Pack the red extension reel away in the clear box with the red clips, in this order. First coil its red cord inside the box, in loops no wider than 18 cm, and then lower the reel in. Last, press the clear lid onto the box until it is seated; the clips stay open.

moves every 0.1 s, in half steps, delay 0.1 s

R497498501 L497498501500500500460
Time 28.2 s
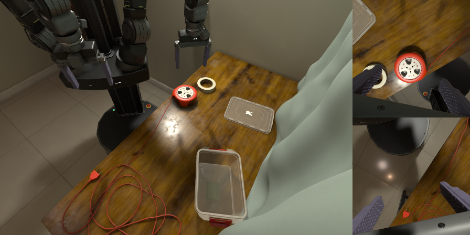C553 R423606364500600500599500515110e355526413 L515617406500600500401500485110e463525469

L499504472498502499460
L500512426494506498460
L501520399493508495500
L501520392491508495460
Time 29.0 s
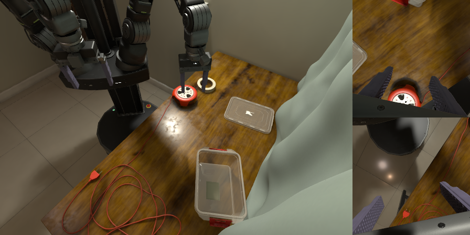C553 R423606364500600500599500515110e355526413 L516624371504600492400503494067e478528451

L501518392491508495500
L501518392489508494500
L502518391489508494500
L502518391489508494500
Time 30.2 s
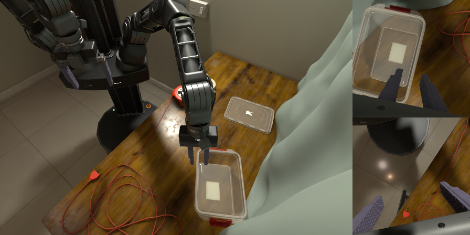C553 R423606364500600500599500515110e355526413 L518643303510597476401513509035e492557402

L506560458
L504526482
hold
hold
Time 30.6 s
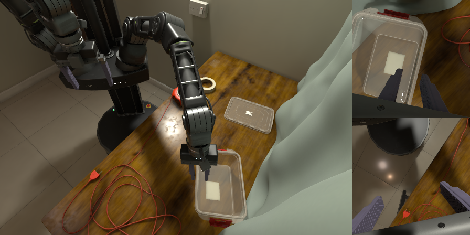C553 R423607364500600500599500515110e355526413 L519653295511596475401513509035e491570393

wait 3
L497496501
hold
hold
L499502504
L499526504
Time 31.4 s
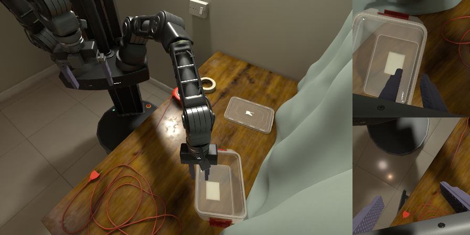C553 R423606364500600500599500515110e355526413 L519653295511596475401514509035e491569393

L499550502
L497558501
L497548501
L497526503
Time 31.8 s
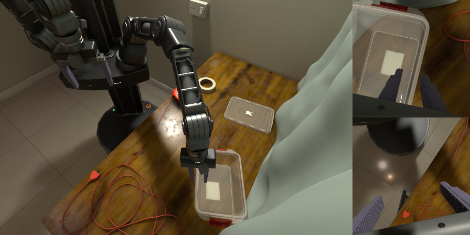C553 R423607364500600500599500515110e355526413 L520662295511596475401514509035e491573391

L497506501
hold
L497498501500500500464
hold
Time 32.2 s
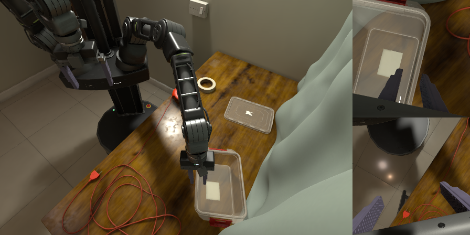C553 R423606364500600500599500515110e355526413 L519666295511596475401514509035e492574391

hold
hold
hold
hold
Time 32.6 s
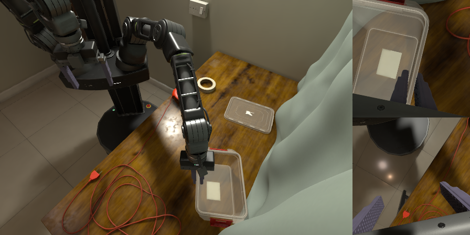C553 R423606364500600500599500515110e355526413 L519666295511596475401514509010e492575391

hold
hold
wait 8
L497496503
hold
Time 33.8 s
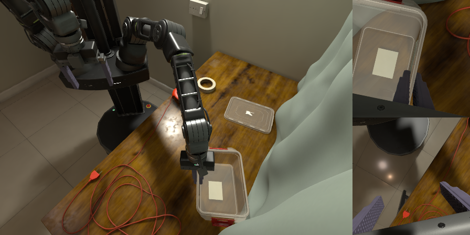C553 R423606364500600500599500515110e355526413 L519666295511596475401513509008e492575391

hold
hold
L499492515498504499500e513488513
L498490531498510499500e520470528
L498490548501514498500e521460537
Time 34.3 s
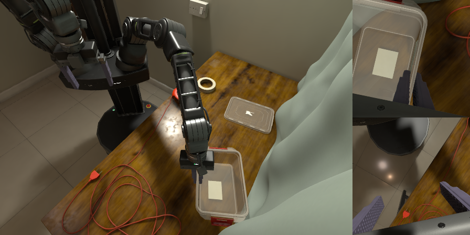C553 R423607364500600500599500515110e355526413 L519666297510596475401513510008e493573392

L496494560503516499500
L497494564502516501500
L497496569502518501500
L497496569500518500500
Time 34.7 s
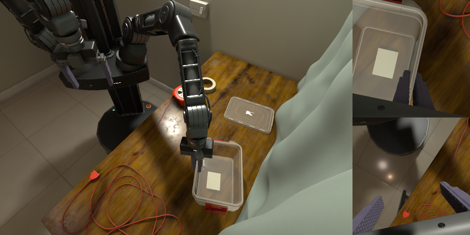C553 R423607364500600500599500515110e355526413 L519665308508596474403514521008e497563402

L497496569500518500500
L498498567502518501500
L498498567502518501500
L498498567500518500500
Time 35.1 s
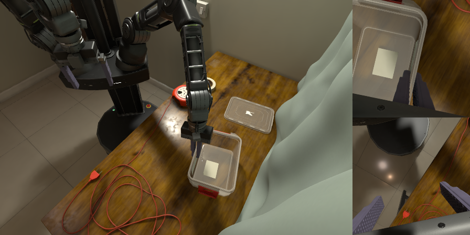C553 R423606364500600500599500515110e355526413 L519665325503596473408513537008e501554415

L497496569500518500500
L497498564500518500500
L497500558500516500500
L499502546500512500500
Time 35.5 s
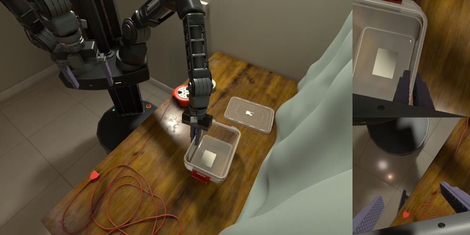C553 R423606364500600500599500515110e355526413 L518665338500596472413514548008e502550423

L498502531500508500521
L499502516
hold
hold
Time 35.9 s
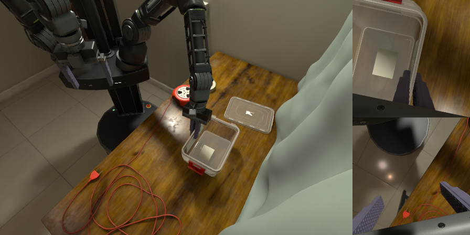C553 R423606364500600500599500515110e355526413 L518666345498596472417513553009e503548428

L499496502501500498500
hold
hold
hold
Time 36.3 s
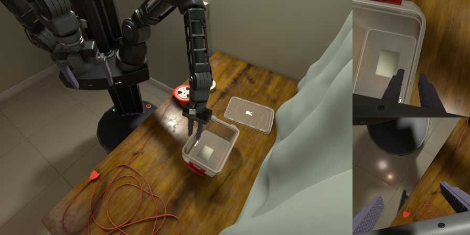C553 R423606364500600500599500515110e355526413 L519666345498596473417514553029e503548428

L497492501
L497462501
L497430501
L497414503
L497418501
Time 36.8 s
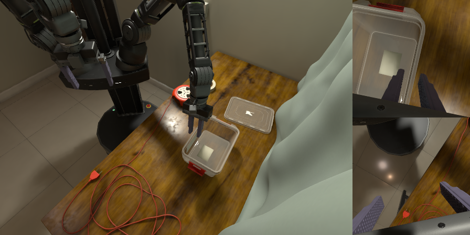C553 R423606364500600500599500515110e355526413 L518658345499596472417514553029e500544431

L497450501
L499484502
hold
hold
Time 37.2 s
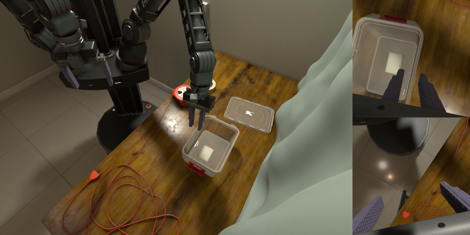C553 R423607364500600500599500515110e355526413 L519647345499596473417514553029e497540434

hold
hold
R489510501506510489500 L460492476502500501500
R483520500512522479500 L420486449503500503500
R477524498513526475500 L405484438504500501500
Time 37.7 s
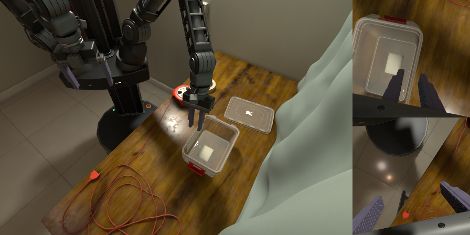C553 R423607364503600502599497512110e354526413 L516647343498596473417513553029e496540433

R477522498512526477500 L407486438504500501500
R479522499512526477500 L408486441504500501500e494518451
R481522500513524475500 L410486443503500503500
R479520499515524475500 L408488443503502503500
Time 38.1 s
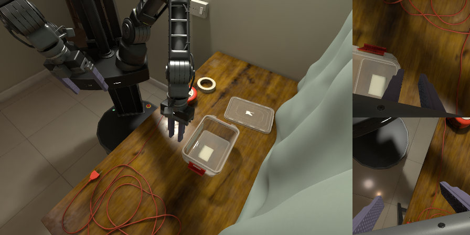C553 R418613363522597509597479491110e345526415 L495644329497597476416510554029e494543422

R478520497514526477500 L407490445504502501500
R478520497512526477500 L408498449504500501500
R480522497513524475500 L406504455501500503500
R480520497513524475500 L404514460501500503500
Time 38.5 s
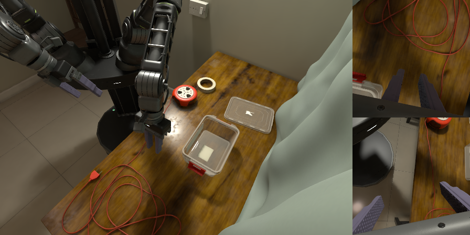C553 R414618362544589513587462467110e337527417 L473643315494598480416506554029e488549407

R480520497514526477500 L402522466501500503500
R480520497514526477500 L400528472
R480520495512524477500 L400532476502500501500
R480518495512524477500 L400534478
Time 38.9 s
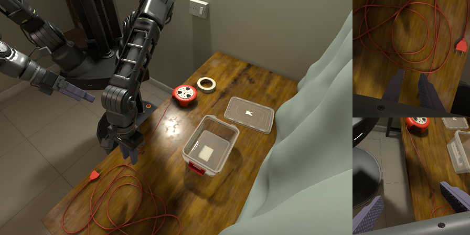C553 R410623361559580512573454450110e333527418 L454647308493598481416505555029e482553398

R479520495512526477500 L402536479501502503500
R479520495512526477500 L402536479501502503500e452542456
R479520495512524477500 L400536478501500503500e444548455
R479518495512524477500 L394540476501500503500e433554456
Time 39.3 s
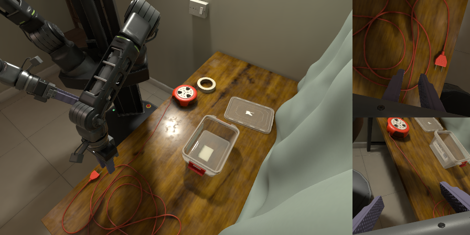C553 R405627360574567506552448433110e331528417 L432655303492598484417502555029e470561387

R479518493515526475500 L393546474
R479520493515526475500 L409552475501500503500
R479520493512524477500 L432558476
R479518493512524477500 L455570476
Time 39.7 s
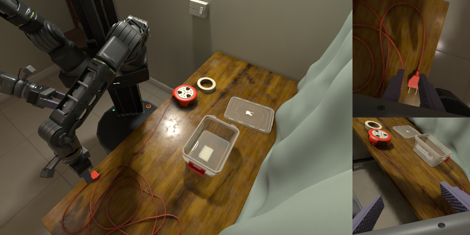C553 R400632357587550495525449418110e329531410 L408668297491599486417500555029e451578377

R479518495512526477500 L472574478
R477520492512526477500 L490548486
R477520492514524477500 L499514496
R477518492514524477500
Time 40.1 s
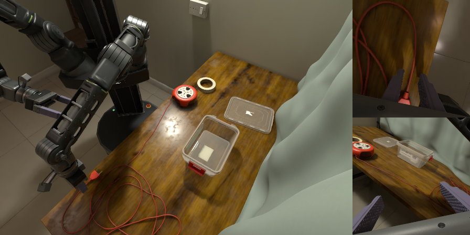C553 R395636355592537484503454411110e328535403 L402680293490599486417500555029e445588375

R477518492512526477500
R477520492512526477500e477544452
R477520494512524477500e461548461
R475520493512524477500e451554470
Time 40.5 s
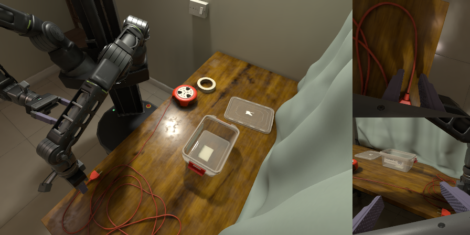C553 R389641353592521467475466409110e322545391 L402680293490598485417500555029e445588375

R475518492512524477500e448550480
R487508495507516486500e468534489 L501498503
R497502501
hold
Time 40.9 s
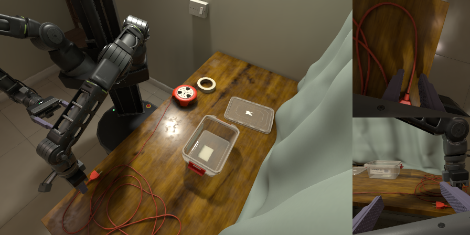C553 R385644351589512455459477412110e315553388 L402680293490598485417500555029e445588375

hold
hold
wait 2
R503496503 L504498501
hold
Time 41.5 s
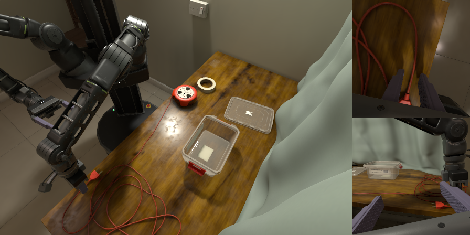C553 R385645351589512455459477412110e315553388 L402680293490598485417500555029e445588375

hold
hold
L501502503
L501506503
L501508503
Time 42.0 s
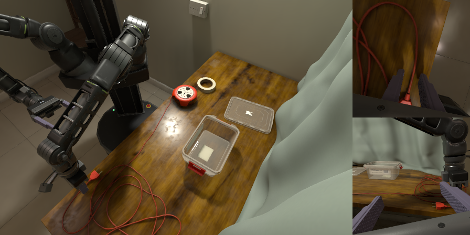C553 R385644352589512455459477412110e315553388 L403681293490598485417500555029e445588375

L499510504
L499510504
L501510503
L501510503
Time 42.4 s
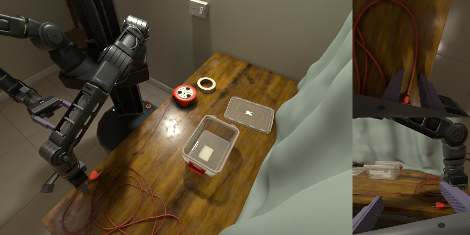C553 R385644352589512455459477412110e315553388 L402683293490598485417500555029e445589375

L501498503
hold
hold
hold
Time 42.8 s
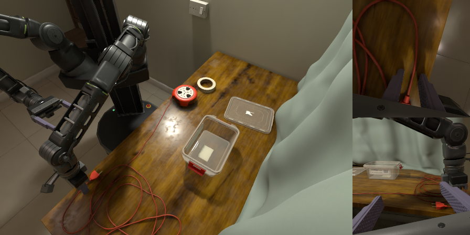C553 R385644351589512455459477412110e315553388 L402683293490598485417500555029e445589375

hold
hold
L501498503500500500470
hold
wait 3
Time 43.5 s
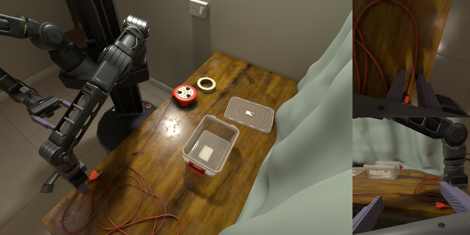C553 R385644352589512455459477412110e315553388 L402683293490598485417500555018e445589375

hold
hold
L515456512499500497500
L528416522498500495500
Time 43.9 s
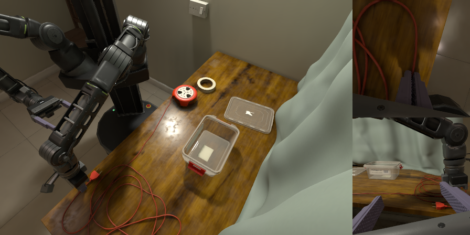C553 R385644351589512455459477412110e315553388 L403682293491599486417500555004e445589375

L535400527498500495500
L535404527499500496500
L544410526499500496500
L554422527499500496500
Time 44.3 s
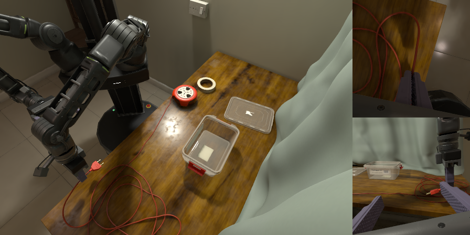C553 R385644352589512456459477412110e315553388 L410661298494598483417505555004e453571380

L569436526498502495500
L583446524496506494500
L591454523496508494500
L593458524498506495500e556466539
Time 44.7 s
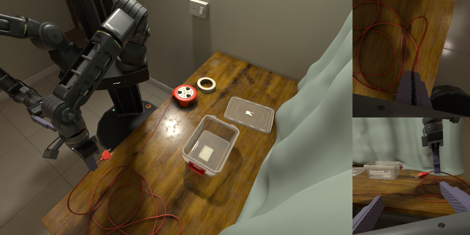C553 R385644352589512456459477412110e315553388 L426648303497598480419510558004e463557388

L593460524498506495500
L595460524498506493500
L595458526496506492500
L593458526496506494500
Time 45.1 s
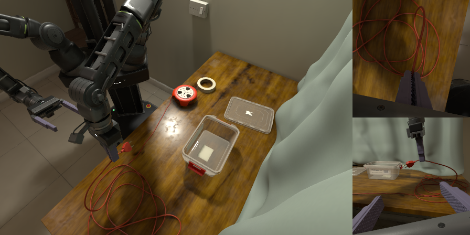C553 R385644352589512456459477412110e315553388 L446639308501597478422515561004e474549398

L593458524498506495500
L593460524498506495500
L593464524496506494500
L595470526496508492500
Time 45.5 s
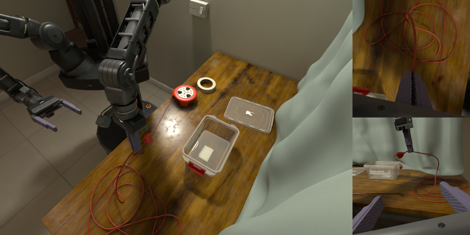C553 R385644352589512456459477412110e315553388 L469630314504596474426520565004e483542412

L596482529501510492500
L598494530505510493500
L600502530505510493500
L599508532505510491500
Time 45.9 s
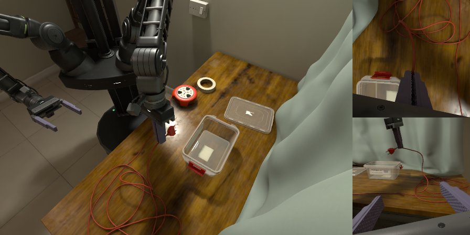C553 R385644352589512455459477412110e315553388 L488628319506596475432523570004e487540418

L598510534505512491500
L599510532505512491500
L599510532505512491500
L596512533505512491500e526514511
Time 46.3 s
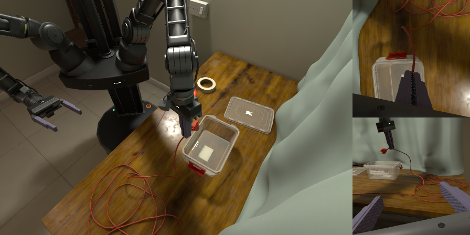C553 R385644352589512455459477412110e315553388 L510630326510597478440524576004e491541422

L588520533505510493500
L576532532506510496500
L555552532511514499500
L536572531518514504500
